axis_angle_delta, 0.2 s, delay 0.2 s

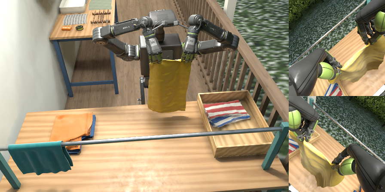R 361 -41 1287, -8 14 -99, 97 22 -5, 0, tips 16 39 125, 22 51 126, 9 52 126, -13 47 122, -28 49 109. L 362 102 1284, -10 -14 -99, -97 24 7, 0, tips 14 -38 125, 23 -50 126, 3 -50 126, -13 -47 121, -28 -49 110. Base. Camera 1600 -174 2119, -75 3 -66, 6 100 -3

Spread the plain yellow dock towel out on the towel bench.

right position: -0.2 0.0 0.3; rotation: 0.01 0.99 0.12 0.9; thumb: 0.4 4.0 -2.2; index: -0.3 -2.4 -1.2; middle: -0.3 -1.3 -0.7; ring: 0.0 0.1 0.0; little: 0.0 0.0 0.0
left position: -0.3 0.0 0.3; rotation: -0.25 0.89 -0.38 0.1; thumb: 0.2 -2.2 -0.8; index: -0.3 1.2 -0.5; middle: 0.1 0.7 -0.4; ring: 0.0 -0.1 0.0; little: 0.0 -0.1 0.0
